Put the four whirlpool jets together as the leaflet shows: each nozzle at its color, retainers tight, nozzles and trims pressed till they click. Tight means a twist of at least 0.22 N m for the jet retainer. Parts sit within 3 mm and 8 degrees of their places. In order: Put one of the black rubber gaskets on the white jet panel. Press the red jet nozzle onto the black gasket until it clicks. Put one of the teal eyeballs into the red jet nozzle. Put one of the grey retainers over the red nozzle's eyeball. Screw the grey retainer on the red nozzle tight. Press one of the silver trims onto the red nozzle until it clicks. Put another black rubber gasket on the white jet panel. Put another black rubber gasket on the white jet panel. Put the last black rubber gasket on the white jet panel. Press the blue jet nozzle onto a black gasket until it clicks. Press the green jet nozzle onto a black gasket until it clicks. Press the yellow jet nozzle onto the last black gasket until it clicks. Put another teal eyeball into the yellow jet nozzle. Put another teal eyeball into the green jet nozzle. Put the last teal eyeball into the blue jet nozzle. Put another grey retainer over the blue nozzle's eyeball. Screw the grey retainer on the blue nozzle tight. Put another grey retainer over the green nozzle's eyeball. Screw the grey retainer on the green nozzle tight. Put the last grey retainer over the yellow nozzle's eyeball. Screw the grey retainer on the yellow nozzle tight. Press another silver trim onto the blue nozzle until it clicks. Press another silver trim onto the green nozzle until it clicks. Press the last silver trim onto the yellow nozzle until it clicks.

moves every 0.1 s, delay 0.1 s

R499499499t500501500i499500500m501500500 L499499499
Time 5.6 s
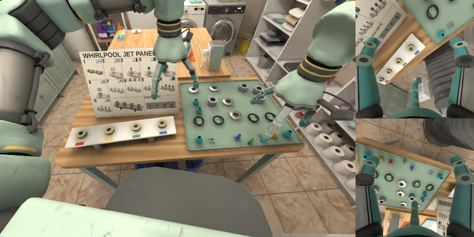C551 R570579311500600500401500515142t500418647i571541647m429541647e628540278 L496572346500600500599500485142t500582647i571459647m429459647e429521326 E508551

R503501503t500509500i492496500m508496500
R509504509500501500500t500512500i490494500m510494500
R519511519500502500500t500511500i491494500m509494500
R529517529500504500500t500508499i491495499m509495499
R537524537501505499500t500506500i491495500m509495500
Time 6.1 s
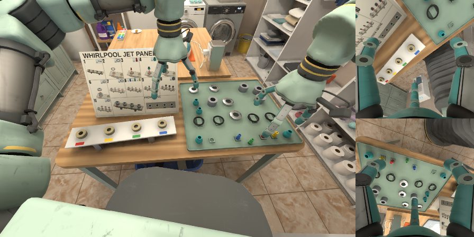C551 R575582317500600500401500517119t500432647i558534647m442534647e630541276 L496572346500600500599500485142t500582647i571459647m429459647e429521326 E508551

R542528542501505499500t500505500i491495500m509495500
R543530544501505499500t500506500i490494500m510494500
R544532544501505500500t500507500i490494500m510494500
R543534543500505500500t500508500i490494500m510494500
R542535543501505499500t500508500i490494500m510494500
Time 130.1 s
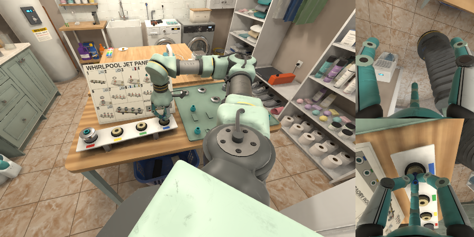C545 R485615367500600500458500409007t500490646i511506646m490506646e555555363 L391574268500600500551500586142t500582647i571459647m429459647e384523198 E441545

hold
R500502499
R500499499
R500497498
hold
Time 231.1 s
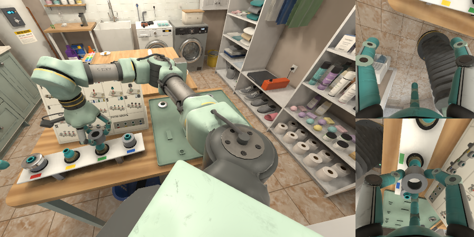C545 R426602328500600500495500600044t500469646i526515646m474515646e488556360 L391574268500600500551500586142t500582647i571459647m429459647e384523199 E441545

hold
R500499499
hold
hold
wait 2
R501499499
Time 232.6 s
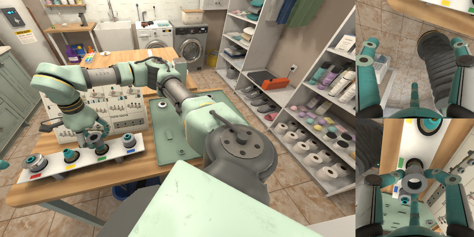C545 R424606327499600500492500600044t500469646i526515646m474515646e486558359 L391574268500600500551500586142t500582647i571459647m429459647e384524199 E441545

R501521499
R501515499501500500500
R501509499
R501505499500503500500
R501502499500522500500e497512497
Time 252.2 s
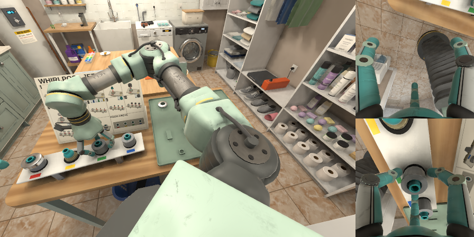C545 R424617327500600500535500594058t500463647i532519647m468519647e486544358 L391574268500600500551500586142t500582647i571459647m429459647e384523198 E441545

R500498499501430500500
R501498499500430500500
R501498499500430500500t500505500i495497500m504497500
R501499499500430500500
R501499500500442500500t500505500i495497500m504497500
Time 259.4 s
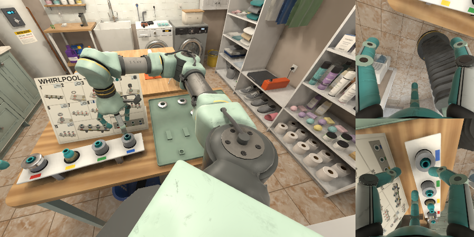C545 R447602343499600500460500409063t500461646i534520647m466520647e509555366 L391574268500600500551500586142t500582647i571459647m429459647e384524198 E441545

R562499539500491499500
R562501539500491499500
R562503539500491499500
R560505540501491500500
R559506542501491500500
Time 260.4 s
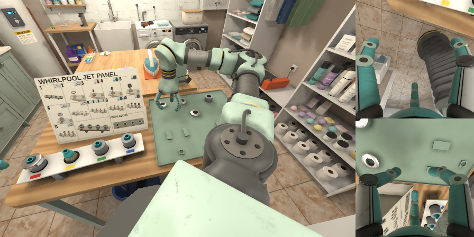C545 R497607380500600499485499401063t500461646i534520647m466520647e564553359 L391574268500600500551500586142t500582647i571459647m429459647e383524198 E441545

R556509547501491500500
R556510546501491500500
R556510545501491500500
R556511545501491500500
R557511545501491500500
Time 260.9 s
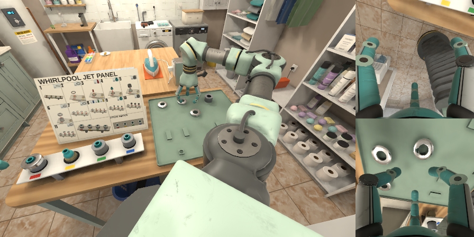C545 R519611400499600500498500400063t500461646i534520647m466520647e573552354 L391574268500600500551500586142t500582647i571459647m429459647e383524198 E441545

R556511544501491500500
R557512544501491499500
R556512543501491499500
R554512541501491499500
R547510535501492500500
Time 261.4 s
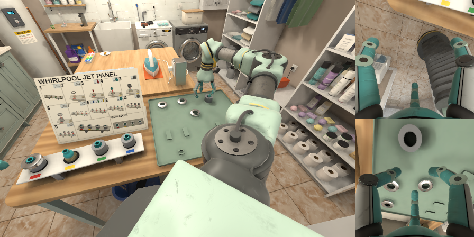C545 R539616416500600499509499400063t500461646i534520647m466520647e573551354 L390574268500600500551500586142t500582647i571459647m429459647e383524198 E441545

R536508526501494500500
R524505516
R513502508
hold
hold
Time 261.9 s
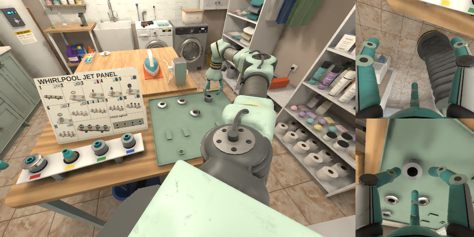C545 R552620425500600500516500401063t500461646i534520647m466520647e568553357 L390574268500600500551500586142t500582647i571459647m429459647e383524198 E441545

hold
R500498498
R499499499
R497504500
R496510502
R496517501
R499520500
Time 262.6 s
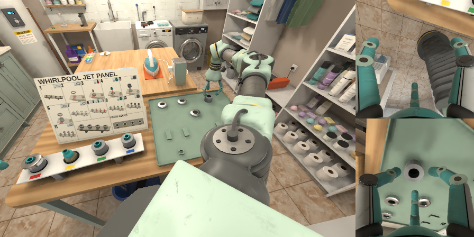C545 R551622426500600500516500401063t500461646i534520647m466520647e567554357 L390574268500600500551500586142t500582647i571459647m429459647e383524198 E441545

R500521499
R500520498t500505500i495498500m504497500
R500515498
R500509498t500505500i495498500m504497500
R500504498t500505500i496497500m504498500
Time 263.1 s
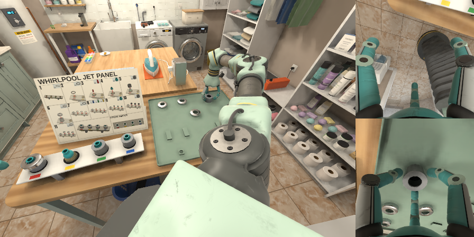C545 R550630427500600500516500401055t500465646i531518647m469518647e564556358 L391574268500600500551500586142t500582647i571459647m429459647e383524198 E441545

R500502498t500504500i496497500m504498500
Rt500504500i496497500m504498500
Rt500499500i499500500m504497500
Rt500504499i494497498m505497498
Rt500510497i488493495m511494496
Rt500515495i481489492m517490493
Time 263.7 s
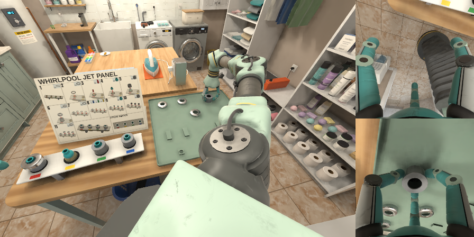C545 R550631427500600500516500401047t500469646i527516647m473515647e564556359 L390574268500600500551500586142t500582647i571459647m429459647e383524198 E441545

Rm517490493
R501492498500498500500
R501482498500494500500
R494470494500487500500
R484461486500479500500
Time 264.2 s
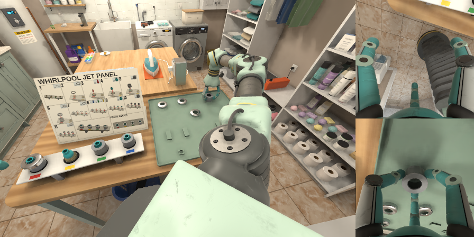C545 R550629426500600500519500402045t500470646i526515646m474515646e564556358 L391574268500600500551500586142t500582647i571459647m429459647e383524198 E441545

R470461475500473500500
R458468465500469500500
R449476458500468500500
R445481455500468500500
R444483453500468500500
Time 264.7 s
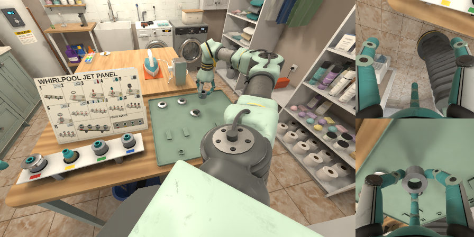C545 R536616416500600500555500417045t500470646i526515646m474515646e571552355 L390574268500600500551500586142t500582647i571459647m429459647e383524198 E441545

R445484452500468500500
R445484451499468500500
R445484451500467500500
R445484451499467500500
R446485450500468500500
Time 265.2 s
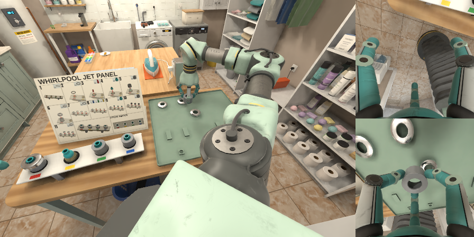C545 R513610397501600501586500450045t500470646i526515646m474515646e571551355 L391574268500600500551500586142t500582647i571459647m429459647e383524198 E441545

R447486450499468501500
R447486449499468501500
R448486449499468500500
R448486448500468500500t500514495i484489493e458505517 Le500501502
R447487449500468500500
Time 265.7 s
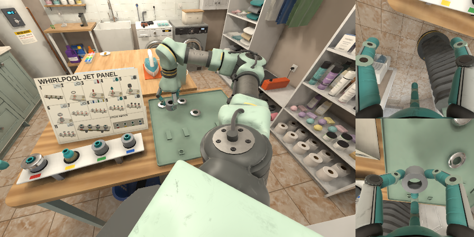C545 R491605377500600500600500493045t500470646i526515646m474515646e561554360 L391574268500600500551500586142t500582647i571459647m429459647e383524198 E441545

R445487451500467500500
R443487454500467500500
R440488458500468500500
R438488461500468500500
R436489464499468500500
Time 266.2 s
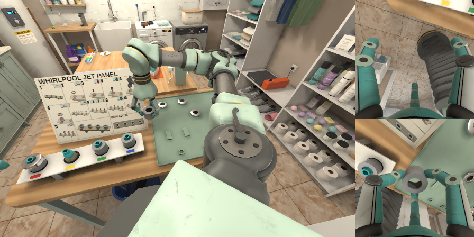C545 R468601359501600500593499538045t500470646i527515646m474515646e539555367 L391574268500600500551500586142t500582647i571459647m429459647e384524198 E441545

R435491464499468501500
R436495464500468501500
R436498463500468501500
R436499462500467500500
R436501462500467500500
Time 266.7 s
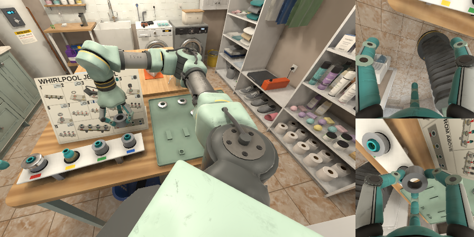C545 R442599345500600500566500575045t500470646i527515646m474515646e510553366 L391574268500600500551500586142t500582647i571459647m429459647e384524198 E441545

R437501461500468501500
R438502460500468501500
R438502460500468501500
R440503460500468501500e438497464
R442504461500468501500e441499461
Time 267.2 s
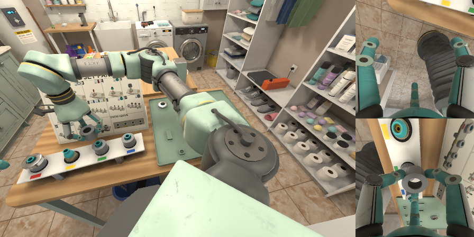C545 R416600330501600500526500597045t500470646i527515646m474515646e483550357 L391574268500600500551500586142t500582647i571459647m429459647e384524198 E441545

R451505466500472501500
R461505474501478501500
R476504483501487501500i483490493m515489493
R488502491500493501500
hold
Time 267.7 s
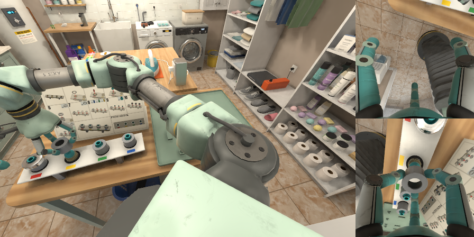C545 R399603319501600500494500600045t500470646i526515646m474515646e465549345 L391574268500600500551500586142t500582647i571459647m429459647e385524199 E441545

hold
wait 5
Rm517491493
R502498500
hold
hold
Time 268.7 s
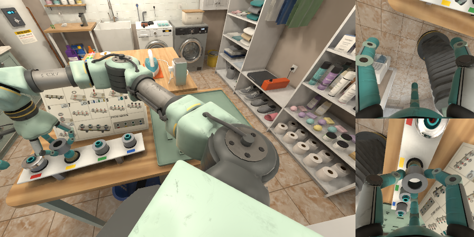C545 R398603318500600500492500600044t500470646i526515646m474514646e464549344 L391574268500600500551500586142t500582647i571459647m429459647e384524199 E441545

hold
R502500499
R503503499
R503512499
R502521499
R501526499
R501526500
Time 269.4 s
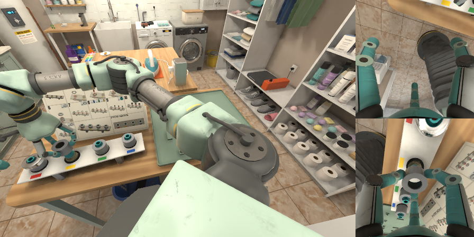C545 R398606318500600500493500600044t500470646i526514646m474514646e464551344 L391574268500600500551500586142t500582647i571459647m429459647e384524199 E441545

R501521500
R501515500
R502509499m517492493
R501505499501504500500
R501502499501522500500
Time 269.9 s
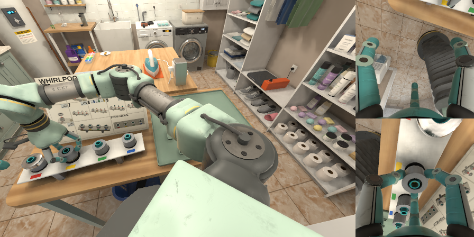C545 R398615318500600500492500600044t500470646i526514646m474514646e464557344 L391574268500600500551500586142t500582647i571459647m429459647e384524198 E441545

R501501500500543500500e496514496
R501501500500560500500
R501501500500568500500
R501501500500571500500
R501501500500571500500
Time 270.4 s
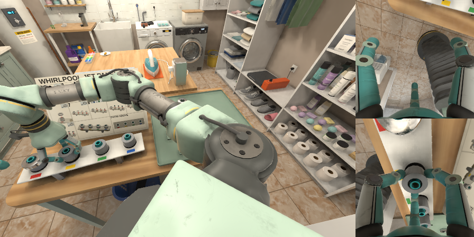C545 R398615319500600500546500589044t500470646i527514646m474515646e464560344 L391574268500600500551500586142t500582647i571459647m429459647e384524199 E441545

R501501500500572500500
R501501500500572500500e497509496
R501501500500572500500e497504497
R501501500500572500500
R501501500500572500500e498502498
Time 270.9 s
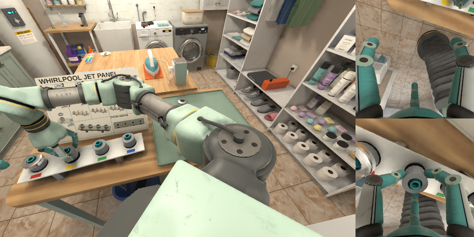C545 R398615319500600500600500510044t500470646i527514646m474515646e464565343 L391574268500600500551500586142t500582647i571459647m429459647e384524199 E441545

R501501500500572500500i482492493e498502498
R501501500500571500500e498501498
R501501500500571500500e498501498
R502501500500572500500e498502498
R502501500500572500500e497500498
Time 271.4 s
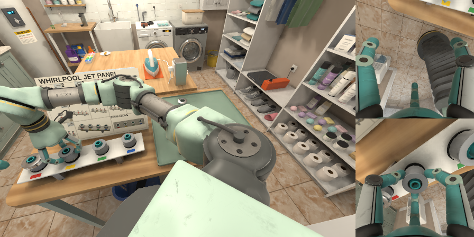C545 R398615319500600500563500422044t500471646i527515646m474515646e464565343 L391574268500600500551500586142t500582647i571459647m429459647e384524199 E441545

R501501500500572500500
R501501499500572500500m515490493e499503498
R501501499500572500500e499503498
R501501499500572500500e498500498
R501501499500571500500
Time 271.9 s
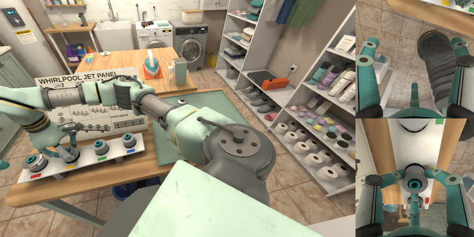C545 R398615319500600500468500405044t500470646i527515646m474514646e463565343 L391574268500600500551500586142t500582647i571459647m429459647e384524199 E441545

R501501499500571500500t500510497i486494496m512493496
R501501499500571500500t500504499i495498499m504498499
R501501499500568500500t500499500i501500500m499500500
R501501499500550500500t500498500i502501500m498501500
R501501499500529500500t500497500i502502500m497501500
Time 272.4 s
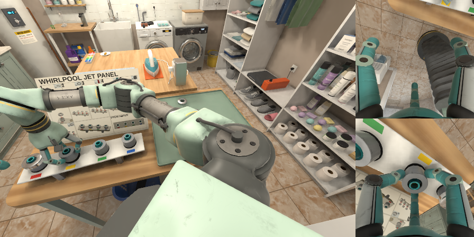C545 R398616319500600500404500473046t500469646i528515646m473515646e463569342 L391574268500600500551500586142t500582647i571459647m429459647e384524199 E441545

Rt500496500i503502500m497502500
hold
Ri502502500m498502500
Rt500499500
R501498500500488500500t500499500i501501500m499501500
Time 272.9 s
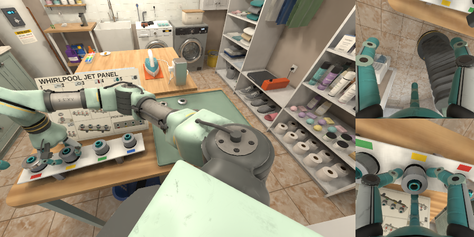C545 R398616318500600500400500498055t500465646i531517646m470517646e463570341 L391574268500600500551500586142t500582647i571459647m429459647e384524199 E441545

R501499500500466500500t500499500m499501500
R501499500500446500500
R501499499500434500500
R501498499500430500500
R501498499500428500500
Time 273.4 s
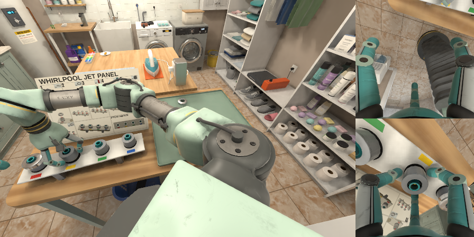C545 R398616318500600500412500452057t500463646i532518646m468519646e464567342 L391574268500600500551500586142t500582647i571459647m429459647e384524198 E441545

R501498500500428500500
R502499500500428500500
R502499500500428500500t500499500
R502499500500428500500
R501498499500427500500
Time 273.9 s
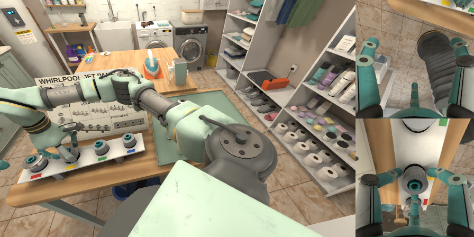C545 R398616319500600500494500400058t500463646i532518646m468519646e464560344 L391574268500600500551500586142t500582647i571459647m429459647e384524199 E441545

R501498499500427500500
R501498499500427500500
R501498499500428500500
R501499499500428499500e497492497
R501499499500428500500
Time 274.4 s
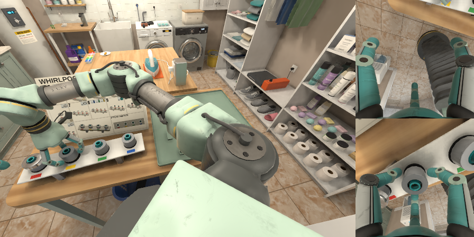C545 R398616319500600500582500442058t500463646i532518646m468519646e464553344 L391574268500600500551500586142t500582647i571459647m429459647e384524199 E441545

R501499499500428500500
R501498500500428500500
R501498500500427500500
R502498500500427500500
R501498500500427500500
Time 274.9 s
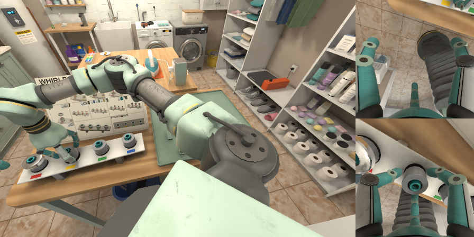C545 R398616318500600500592500539058t500463646i532518646m468519646e464549344 L391574268500600500551500586142t500582647i571459647m429459647e384524199 E441545

R501499499500428500500
R501499499500428500500
R502499499500428500500
R502499500500427500500
R501498500500427500500
